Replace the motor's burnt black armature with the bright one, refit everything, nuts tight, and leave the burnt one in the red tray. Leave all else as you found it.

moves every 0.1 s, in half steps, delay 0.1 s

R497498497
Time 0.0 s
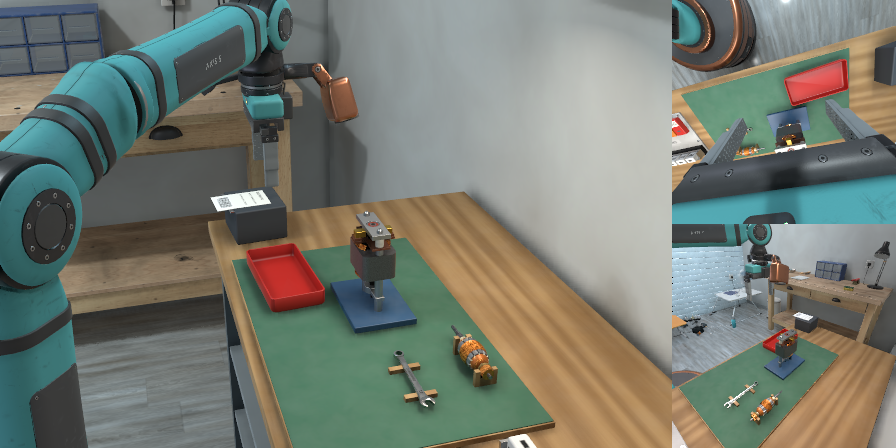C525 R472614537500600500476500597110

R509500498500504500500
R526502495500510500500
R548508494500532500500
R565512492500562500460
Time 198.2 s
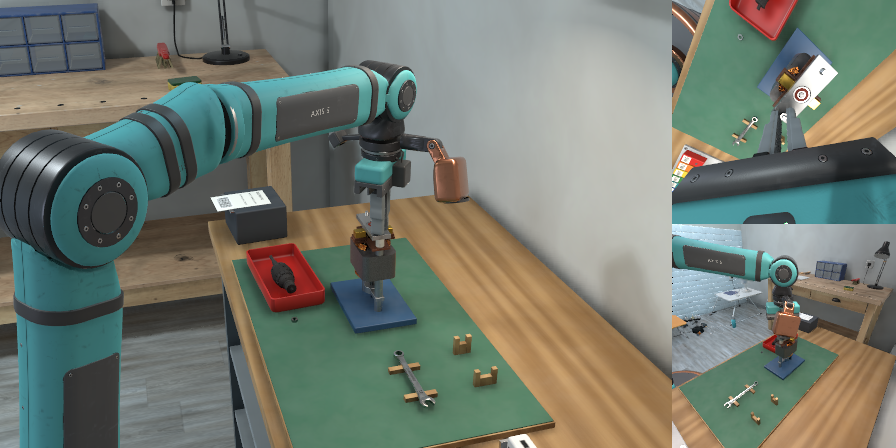C525 R518639534500600500549500587009

R500496497500634500500
R499496496499634501500
R499496496499634501500
R499496496499634501500
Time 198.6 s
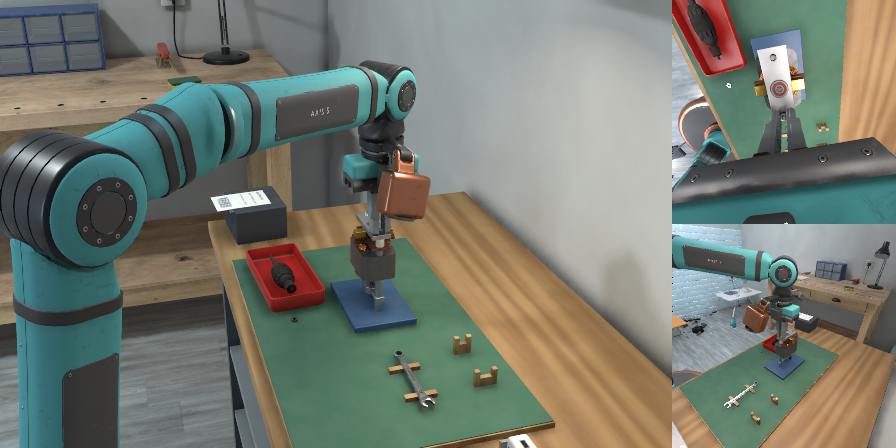C525 R518639534500600501598500522009

R499496496500606500500
R499496496500562500500
hold
hold
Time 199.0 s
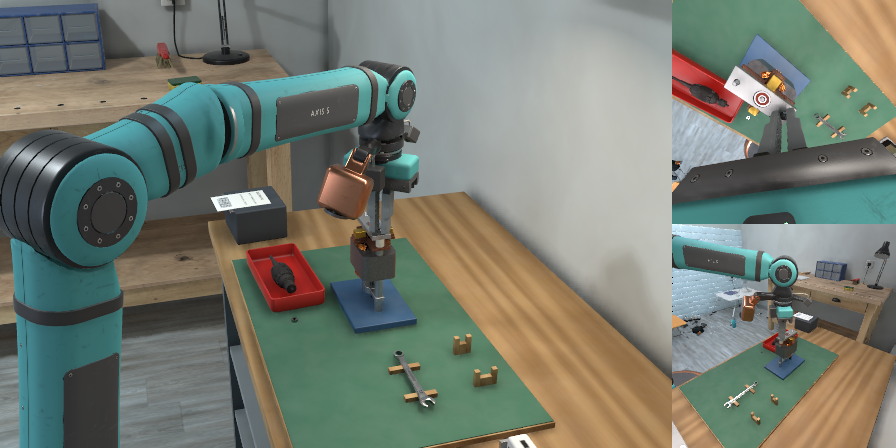C525 R518639534500600500590500457009

hold
R499498499500500500500
hold
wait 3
R499496496500456500510
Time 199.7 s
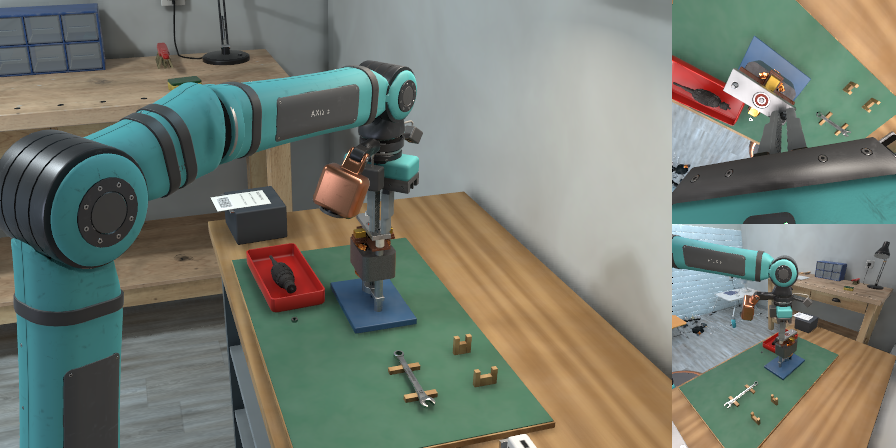C525 R518639534500600500589500455009

R499496496500414500508
R499496496499382499500
R499498499499372499500
R499498499500368500500
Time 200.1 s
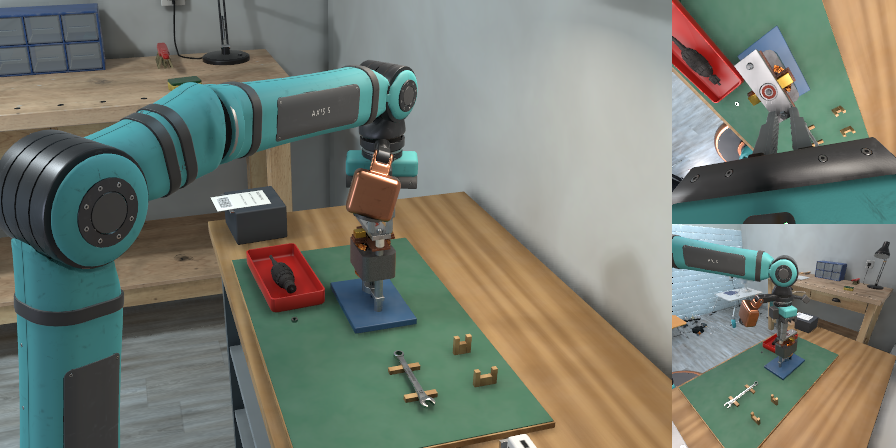C525 R518639534500600500600500504017

R499498499500366500500
R497496497501366499500
R497496497501366499500
R497496497501366499500
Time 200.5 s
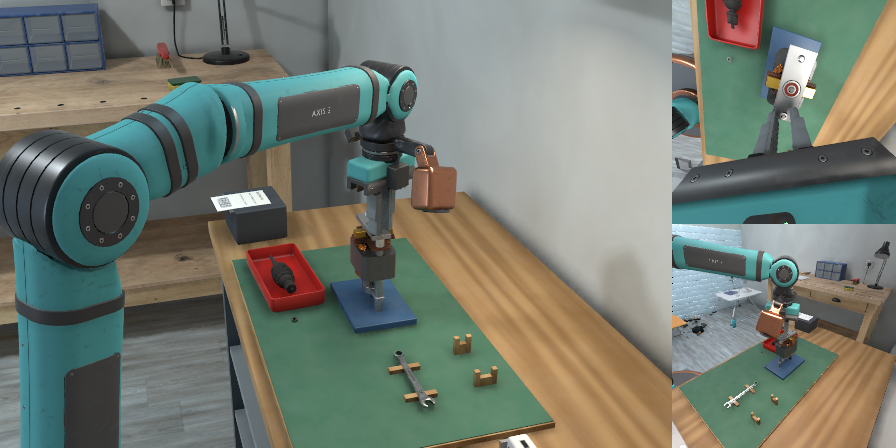C525 R518639534500600500565500576017

R499498499500366500500
R499498499500366500500
R499498499500366500500
R499496496501366499500
